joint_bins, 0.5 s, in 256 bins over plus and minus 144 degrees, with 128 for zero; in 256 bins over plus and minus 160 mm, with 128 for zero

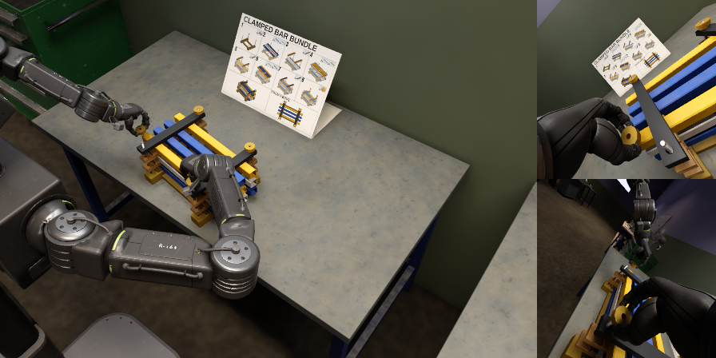R joints 76 64 -87 119 103 -40 -32, 443 -125 190, 6 19 -98, 26 95 20, 24, tips 14 21 104, 20 57 105, 5 57 104, -8 36 47, -18 35 42. L joints 103 48 -120 125 39 -65 97, 506 157 178, 10 -1 -99, -99 -4 -10, 24, tips 14 -22 105, 20 -58 105, 4 -58 105, -9 -36 47, -18 -35 43. Torso joints 756. Base. Camera -108 -843 1190, 51 42 -75, 61 -79 -2

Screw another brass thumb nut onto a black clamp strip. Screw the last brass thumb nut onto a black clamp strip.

128 128 128 128 128 128 128 27 127 129 127 128 128 128 128 128 128 128 128 128 128 128 128 127 127 128 134 121 126 129 28 128 128 127 128 128 128 128 128 128 128 128 128 128 128 128 128 128 128 128
